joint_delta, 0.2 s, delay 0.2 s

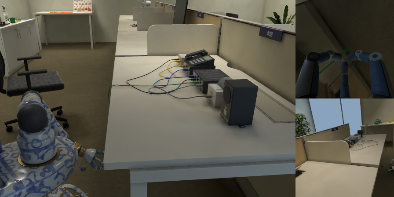R joints -72 93 -26 96 119 -30 -127, 463 115 273, 61 -57 -54, 39 82 -43, 17, tips 0 -16 132, 14 8 133, -14 8 133. Torso joints 190. Base. Camera -259 -949 1195, 65 66 -37, 71 -70 0

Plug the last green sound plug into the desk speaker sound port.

R550502487485469545481503t500498500i502501500m498501500 B500500500
